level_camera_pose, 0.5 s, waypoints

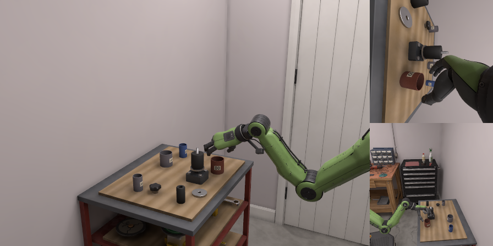R 127 542 1309, -13 66 74, -98 -1 -17, 67, tips 15 6 125, 24 88 126, 7 88 126, -10 40 66. Base. Camera 647, 0 31 95, 100 1 0
R532636577487566574402499483067t500500500i500500500m500500500r500500500 B500500500

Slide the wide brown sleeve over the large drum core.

R532645577486566573402500482062t500503500i500497500m500496500r500500499
